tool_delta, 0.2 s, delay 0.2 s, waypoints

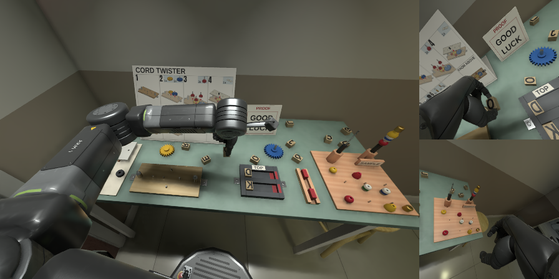R 498 285 96, -1 100 0, 75 1 66, 23, tips 15 21 124, 16 73 125, 6 43 74, -10 41 66, -22 39 59. L 59 422 351, -2 99 -11, -2 -11 -99, 14, tips 16 -27 124, 16 -68 125, 6 -45 63, -10 -43 56, -22 -42 51. Base. Head 14 45. Camera 525, -1 73 69, 100 1 0

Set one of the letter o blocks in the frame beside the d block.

R500499500500500502501t500501500i500498500m500500500r500500500l500500499 L591536522497500501486t502480494i502519494m500500500r500501500l501501500 B500500500 E499500
